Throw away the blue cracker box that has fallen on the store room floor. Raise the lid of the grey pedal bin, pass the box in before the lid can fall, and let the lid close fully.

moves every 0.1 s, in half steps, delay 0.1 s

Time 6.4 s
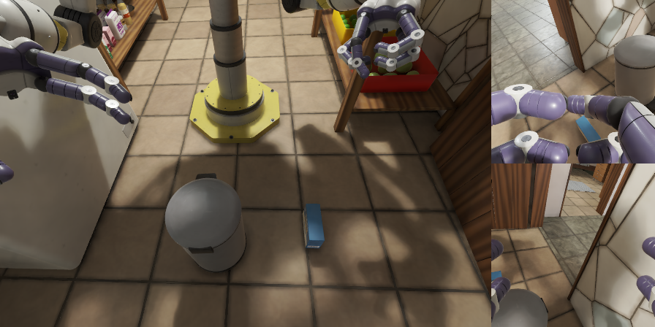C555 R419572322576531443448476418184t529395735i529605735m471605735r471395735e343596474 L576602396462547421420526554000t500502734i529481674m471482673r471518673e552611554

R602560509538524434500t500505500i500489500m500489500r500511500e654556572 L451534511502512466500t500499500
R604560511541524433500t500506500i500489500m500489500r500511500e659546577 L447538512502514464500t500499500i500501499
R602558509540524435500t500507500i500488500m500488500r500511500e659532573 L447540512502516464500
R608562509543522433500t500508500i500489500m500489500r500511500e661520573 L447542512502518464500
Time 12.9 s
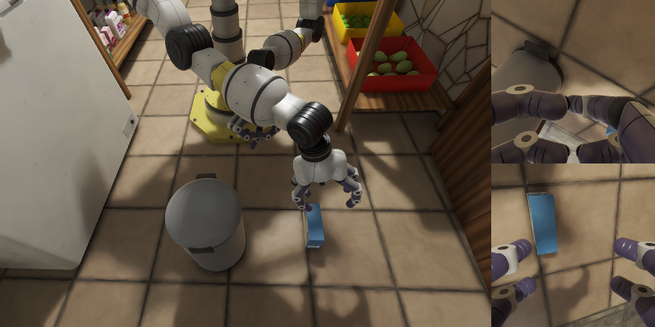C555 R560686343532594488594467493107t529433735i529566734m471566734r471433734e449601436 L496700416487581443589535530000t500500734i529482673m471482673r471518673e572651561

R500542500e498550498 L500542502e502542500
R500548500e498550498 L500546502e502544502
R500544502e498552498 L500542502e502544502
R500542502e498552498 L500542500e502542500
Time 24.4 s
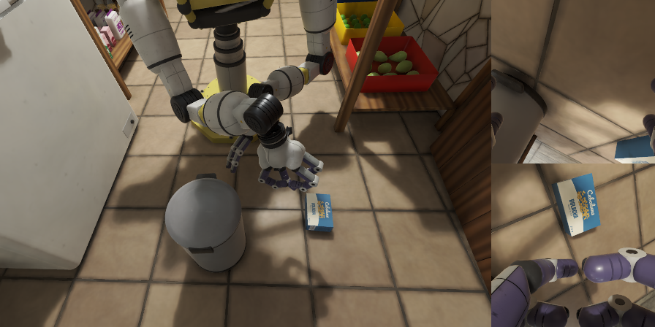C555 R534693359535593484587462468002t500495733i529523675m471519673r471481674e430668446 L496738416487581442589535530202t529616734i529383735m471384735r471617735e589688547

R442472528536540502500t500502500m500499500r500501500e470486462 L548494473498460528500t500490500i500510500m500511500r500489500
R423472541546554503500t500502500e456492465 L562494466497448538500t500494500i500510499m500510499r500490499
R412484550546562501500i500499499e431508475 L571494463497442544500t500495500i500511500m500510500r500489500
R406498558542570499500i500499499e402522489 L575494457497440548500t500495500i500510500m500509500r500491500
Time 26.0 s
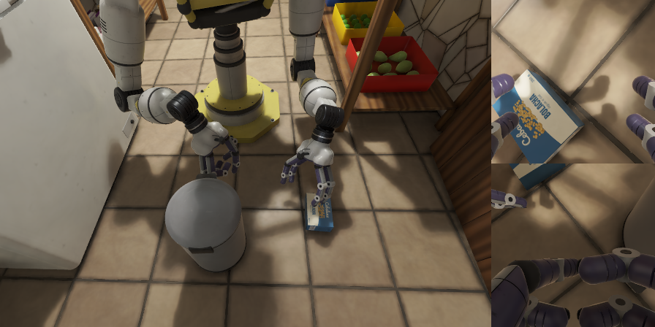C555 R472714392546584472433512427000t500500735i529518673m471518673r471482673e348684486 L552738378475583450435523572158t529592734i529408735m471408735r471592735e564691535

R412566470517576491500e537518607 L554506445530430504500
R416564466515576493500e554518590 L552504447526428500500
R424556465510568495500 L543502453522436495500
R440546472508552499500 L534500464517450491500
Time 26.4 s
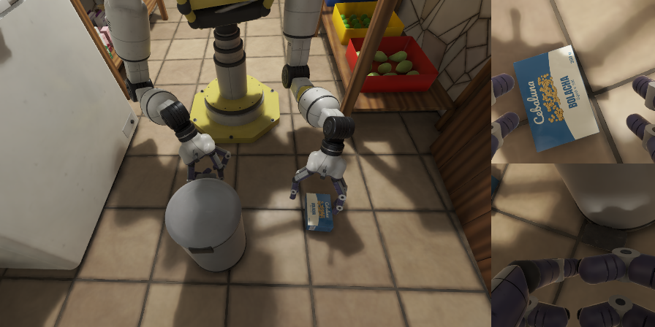C555 R456726387538585464410526466000t500500735i529518673m471518673r471482673e354688507 L563740369484590459409503542158t529592734i529408735m471408734r471592735e551686514

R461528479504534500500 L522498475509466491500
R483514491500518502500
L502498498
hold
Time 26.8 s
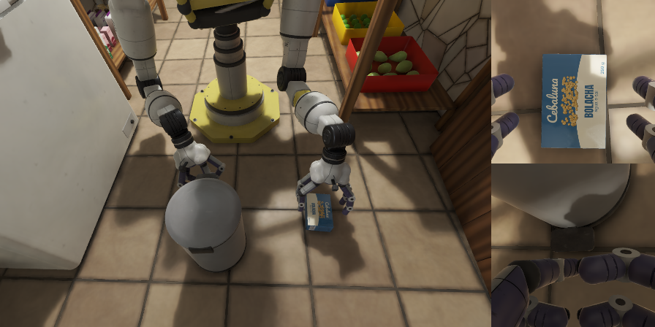C555 R445734381529586459405531499000t500500735i529518673m471518673r471482673e362690515 L570740362497594466401500510158t529592734i529408735m471408734r471592735e545682504

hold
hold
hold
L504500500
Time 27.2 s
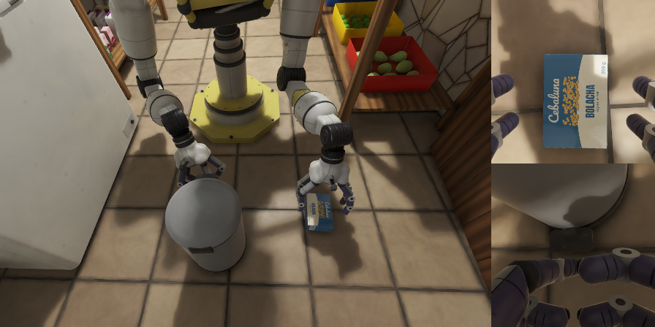C555 R445734381528586458405530499000t500500735i529518673m471518673r471482673e363690516 L570740362499594466401503511158t529592734i529408735m471408734r471592735e545682504

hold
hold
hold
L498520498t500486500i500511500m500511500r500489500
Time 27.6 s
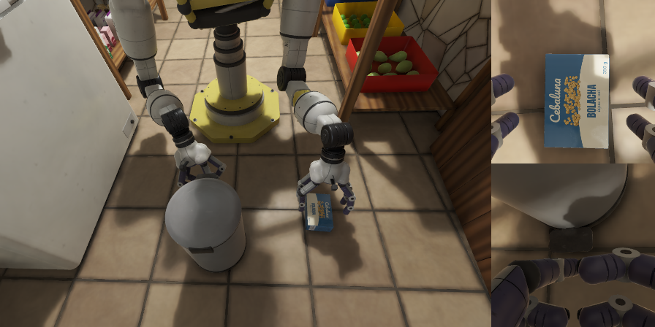C555 R445734381528586457405530499000t500500735i529518673m471518673r471482673e363690516 L570740362499594466401503511158t529592734i529408735m471408734r471592735e546682505

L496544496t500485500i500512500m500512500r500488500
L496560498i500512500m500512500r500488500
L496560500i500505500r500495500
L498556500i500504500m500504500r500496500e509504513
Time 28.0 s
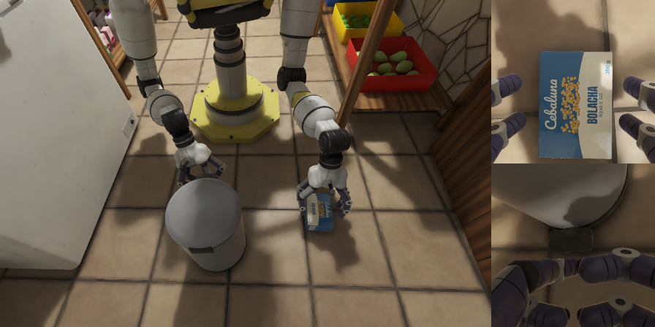C555 R445734381528586457405530499000t500500735i529518673m471518673r471482673e363690516 L570749362499594466401503511131t529577734i529420734m471420734r471580734e546682505

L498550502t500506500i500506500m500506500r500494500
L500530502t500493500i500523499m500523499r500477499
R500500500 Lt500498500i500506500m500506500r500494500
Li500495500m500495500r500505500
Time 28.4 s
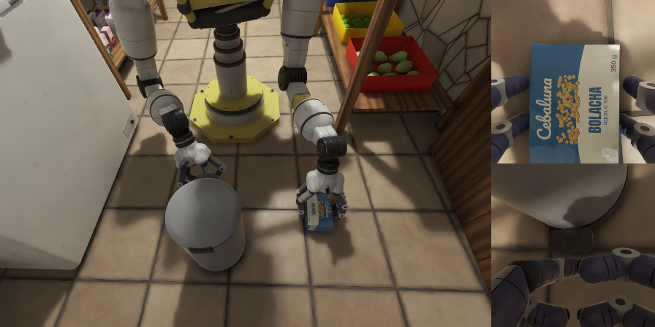C555 R445734381528586457405530499000t500500735i529518673m471518673r471482673e363690516 L569757362499594466401503511116t529576735i529434734m471434734r471568734e547683506

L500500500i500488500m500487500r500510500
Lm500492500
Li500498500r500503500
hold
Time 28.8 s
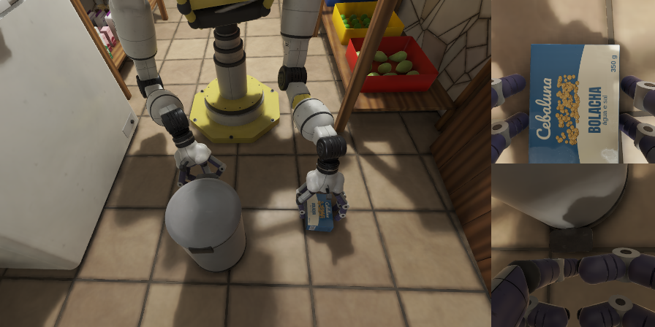C555 R445734381528586457405530499000t500500735i529518673m471518673r471482673e363690516 L570757362499594466401503511127t529576735i529424734m471424734r471576734e547683506

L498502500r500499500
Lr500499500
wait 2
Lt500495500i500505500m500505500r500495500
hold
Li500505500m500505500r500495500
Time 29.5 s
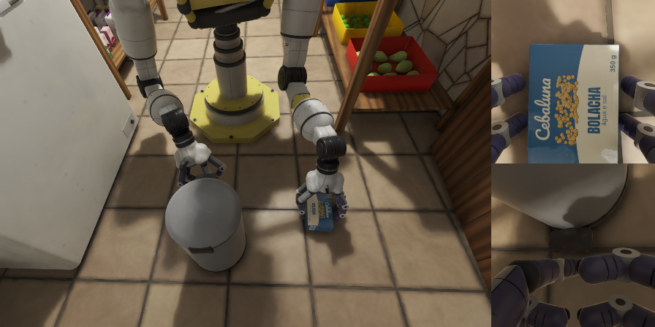C555 R445734381528586457405530499000t500500735i529518673m471518673r471482673e363690516 L569757362499594466401503511125t529575735i529425734m471424734r471576734e547683506

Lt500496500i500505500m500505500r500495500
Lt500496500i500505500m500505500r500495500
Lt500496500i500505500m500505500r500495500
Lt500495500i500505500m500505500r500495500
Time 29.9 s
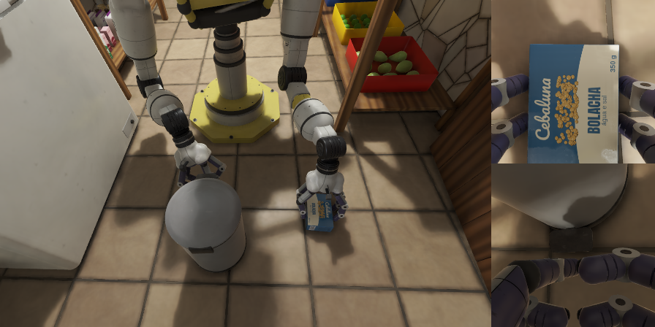C555 R445734381528586457405530499000t500500735i529518673m471518673r471482673e363690516 L569757362499594466401503511114t529570735i529430734m471430734r471570734e547683506

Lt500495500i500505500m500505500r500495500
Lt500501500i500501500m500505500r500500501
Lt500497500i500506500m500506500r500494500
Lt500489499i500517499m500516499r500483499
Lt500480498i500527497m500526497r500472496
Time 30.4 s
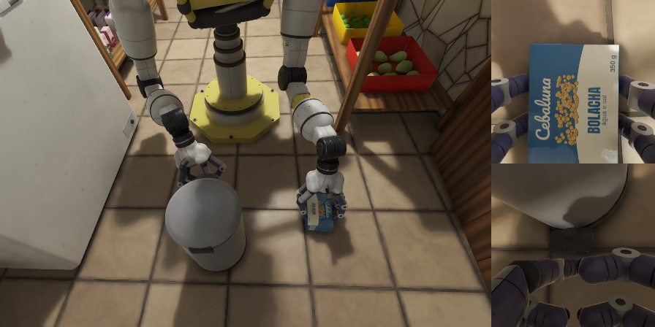C555 R445734381528586457405530499000t500500735i529518673m471518673r471482673e363690516 L569757362499594466401503511107t529567735i529434735m471435735r471567735e547683506

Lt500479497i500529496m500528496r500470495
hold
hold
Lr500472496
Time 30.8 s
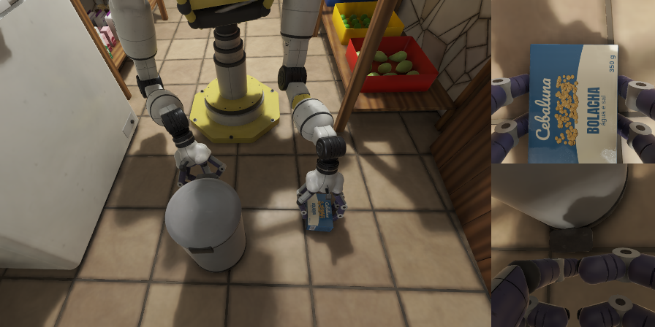C555 R445734381528586457405530499000t500500735i529518673m471518673r471482673e363690516 L569758362499594465401503511102t529564734i529436735m471437735r471564734e547683506

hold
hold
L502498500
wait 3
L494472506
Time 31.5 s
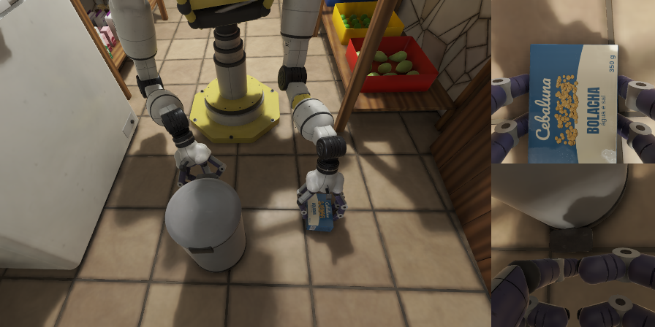C555 R445734381528586457405530499000t500500735i529518673m471518673r471482673e363690516 L569758362499594465401503511102t529564734i529436735m471437735r471564734e547683506

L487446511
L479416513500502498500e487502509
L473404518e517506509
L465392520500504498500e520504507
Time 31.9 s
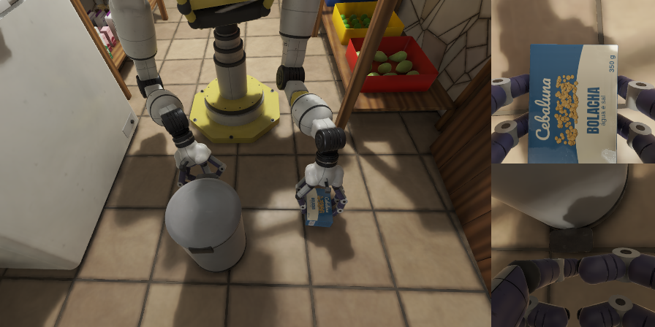C555 R445734381528586457405530499000t500500735i529518673m471518673r471482673e363690516 L567748364499594465401503511102t529564734i529436735m471437735r471564734e545683508

R502502496 L458390523500508496500e504500502
R511518483496492502500 L450396523502512496500e486496495
R522536467494486504500 L442400526502514494500e482496493
R525546460490482501500 L432408526501516492500e482496495
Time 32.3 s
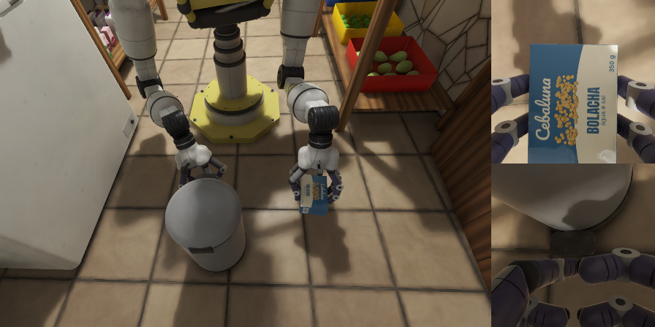C555 R446736379528586457405529495000t500500735i529518673m471518673r471482673e363690514 L558724369501593463402508517102t529563734i529436735m471437735r471564734e546684511

R525546460488484495500 L420416527499522490500
R518546469490490493500 L408432524499528486500
R516544477 L396444523499532484500
R509538487e500500498 L392452521495534486500
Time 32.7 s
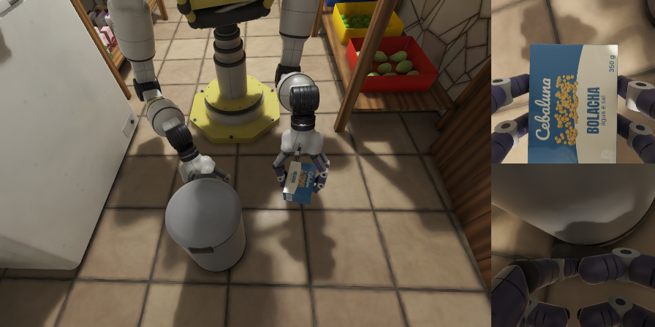C555 R451745372533583456406530485000t500500735i529518673m471518673r471482673e361689509 L544710374504592461406516530102t529563734i529436735m471437735r471564734e542684513

R504534494 L393450517493534491500
R500534498 L393448511490534499500e492502505
R502536502 L396444503488532505500e492500503
R500544502 L398442499483532511500e491502507
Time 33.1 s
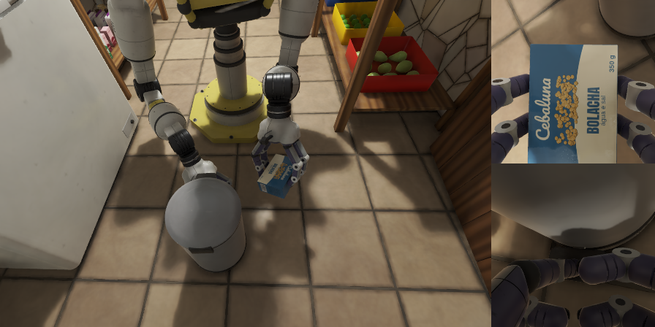C555 R453751370535582455406531485000t500501734i529518673m471518673r471482673e361689508 L522700377502589455417527549102t529564734i529436735m471437735r471564734e540685514

R500554502 L404442496481530515500
R498556502 L426452493483524515500
R498554502t500498502 L448462493487518513500
R498542502t500498503 L472478496
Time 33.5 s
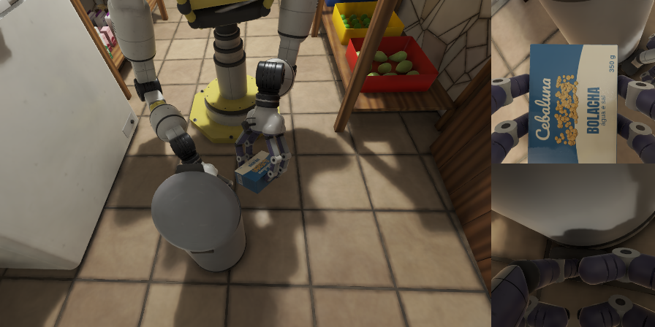C555 R453757370535582454406532484000t500501733i529518673m471518673r471482673e362690509 L502689376487583446426528561102t529564734i529436735m471437735r471564734e538685516

L488490497
Rt500497503
Rt500496503
R498530502 L500498500498500502500
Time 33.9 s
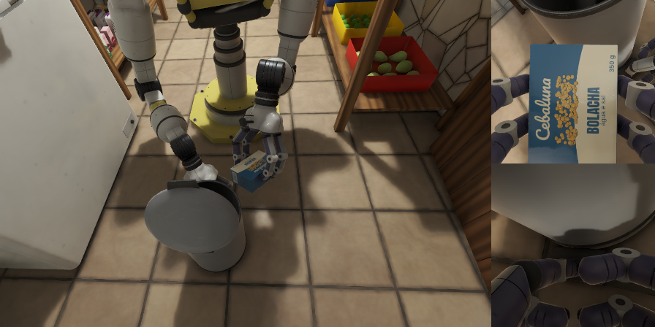C555 R453758370535581454406532484000t500502734i529518673m471518673r471482673e362690509 L498686375482581444428528563102t529564734i529436735m471437735r471564734e537685517

Rt500495503
L496488502500498504500e508500495
L486466501499494508500e515496479
Rt501494503 L476448498499488512500e506492470
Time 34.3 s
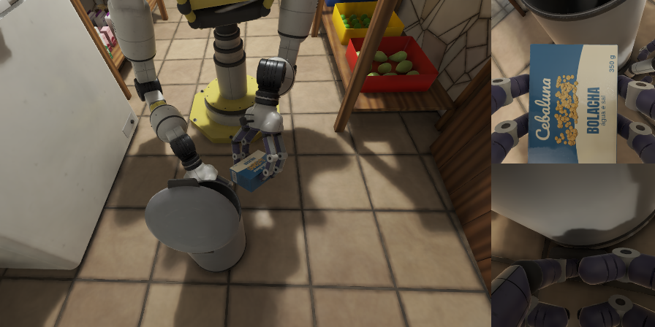C555 R453758370535582454406532484000t500502734i529518673m471518673r471482673e362690509 L498685376481580443426527562102t529564734i529436735m471437735r471564734e538685517

L470438498501486514500e509488460
L468438494501486514500e505486456
L468442492501486514500e511484451
Rt500494503 L463444487503486516500e501482450
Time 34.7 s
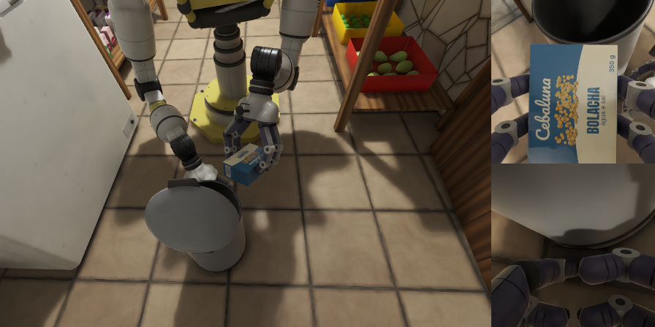C555 R453758370535582454406532484000t500501734i529518673m471518673r471482673e362690509 L493674375480578441419520555102t529563734i529436735m471437735r471564734e540683510

L459440483503484516500e502476442
L451438477503484516500e505470432
L446442468505480516500e509462418
L439450458507480515500e510452408
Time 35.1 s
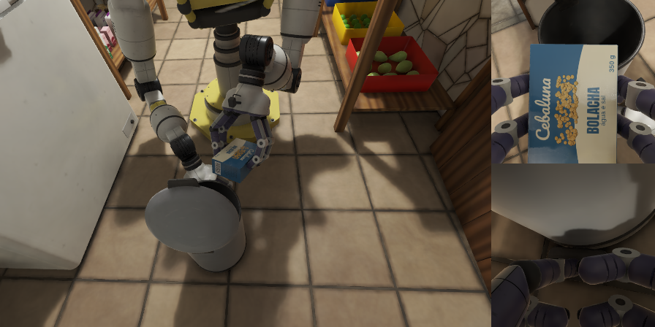C555 R453758370535582454406531484000t500501734i529518673m471518673r471482673e362690509 L484662372478577440411510545102t529563734i529436735m471437735r471564734e540679499

L432456445507478513500e513440395
Rt501494503 L430468437507478511500e517432391
L431480429507478509500e519422391
L435492423505482508500e521418399
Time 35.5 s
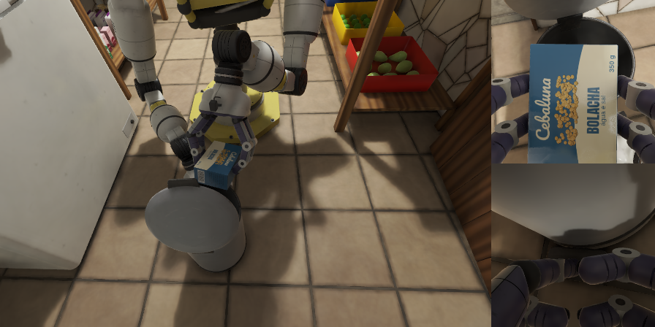C555 R452758370535582454406531485000t500500734i529518673m471518673r471482673e362690509 L469653359484579441403500526102t529563734i529436735m471437735r471564734e542667478

Rt500494504 L437502418502484506500e526416406
L449522418498490504500e533426422
L467540424494498502500e527454454
L484556433494504502500e517486485
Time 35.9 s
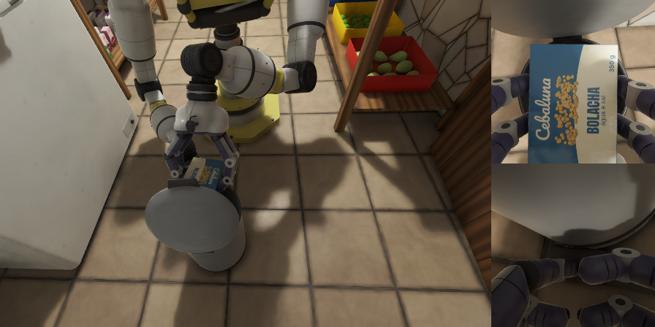C555 R452758370535582454406531485000t500500734i529518673m471518673r471482673e362690509 L457655343492580440401499512102t529563734i529436735m471437735r471564734e544648458

L492566445494506502500e512506503
L495566458498506504500e508510507
L496566468506504506500
L498566476510502507500
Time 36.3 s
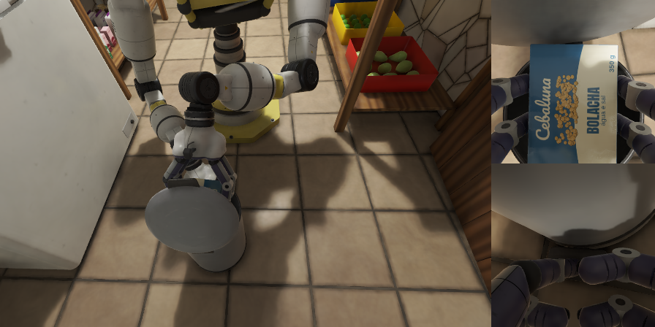C555 R452758370535582454406531484000t500501734i529518673m471518673r471482673e362690509 L456666333492579440401500513102t529563734i529436735m471437735r471564734e545645455

L495566484510500505500
L497564490504498500500
Rt501493504 L498556494498496496500e491508507
L500540498496496494500e496508506
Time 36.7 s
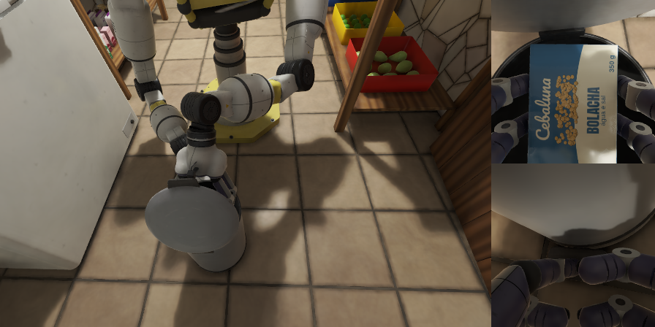C555 R452758370535582454406531484000t500500735i529518673m471518673r471482673e362690509 L455681329491583445401498512102t529563734i529436735m471437735r471564734e541645456

L498518500e498506504
Le502504504
Rt500493504 L500500500
hold
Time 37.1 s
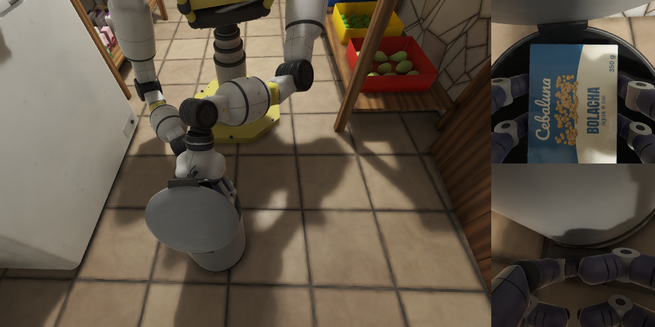C555 R452758370535582454406531484000t500500735i529518673m471518673r471482673e362690509 L455685328494583444401500510102t529563734i529436735m471437735r471564734e540646456

L500504500t500491499i500514498m500514498r500486498
Rt500492504 L500502500t500501500i500501500m500501500r500499500
Lt500502500i500498500m500498500r500502500
Lt500504500i500496500m500496500r500504500
Lt500509500i500491500m500490500r500509500
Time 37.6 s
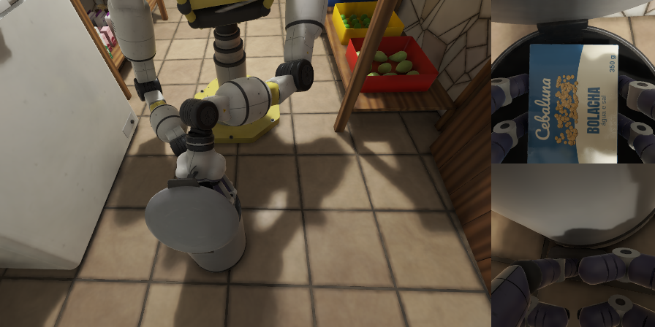C555 R452758370535582454406531484000t500500735i529518673m471518673r471482673e362690509 L455685328494583444401500511106t529566734i529434735m471435735r471566735e540646456

Lt500511500i500488500m500488500r500512500
Lt500507500i500492500m500492500r500508500
Li500497500r500502500
hold
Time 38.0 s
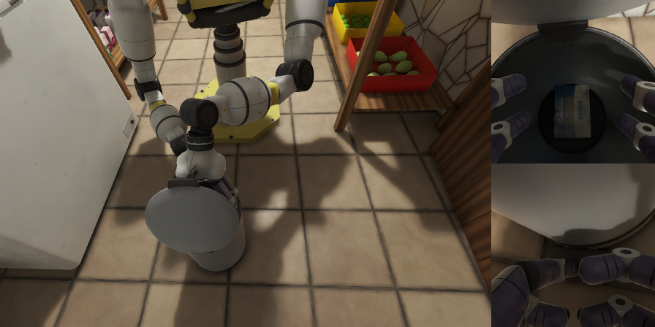C555 R452758370535582454406531484000t500500735i529518673m471518673r471482673e362690509 L455685328494583444401500511126t529576734i529425735m471425735r471575735e540646456

Rt501492503 Li500501500m500501500
L500492500500500502500
L502472502502504506500r500501500
Rt500493503 L504452506502506506500
Rt500494503 L505440508498506504500
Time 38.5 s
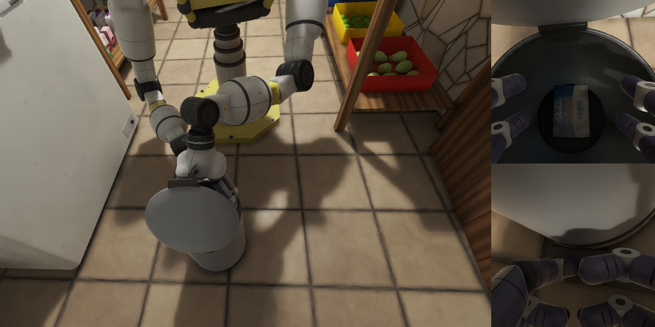C555 R452759370535582454406532484000t501499734i529518673m471518673r471482673e362690509 L455683329492583444401498511127t529576734i529424735m471424735r471576735e541646456

L503438514492504499500e522500495
L507440518488502495500e522502497
Rt500495504 L506440526490500495500e516502499
L504438536496498500500e508500499
